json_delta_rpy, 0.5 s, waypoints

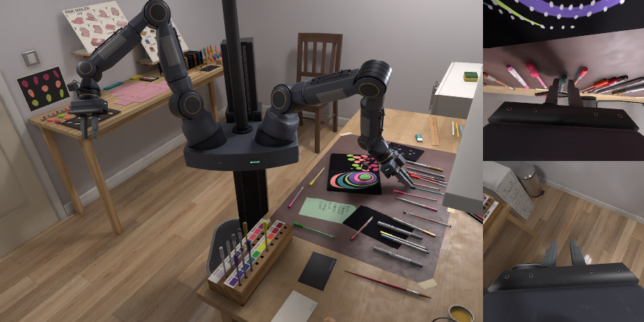R 313 -479 348, 61 2 -80, 3 -100 0, 24. L 193 639 22, 31 63 -71, -89 45 1, 16. Base. Camera 1304 171 820, -85 -12 -51, -8 99 -10

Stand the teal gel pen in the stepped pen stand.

{"left": {"position": {"x": -0.2, "y": 0.4, "z": -5.3}, "rotation": {"roll": 0.2, "pitch": -0.3, "yaw": 0.0}, "grip": 0.00}, "base": {"forward": -0.1, "left": 0.0, "turn_left": 0.0}}
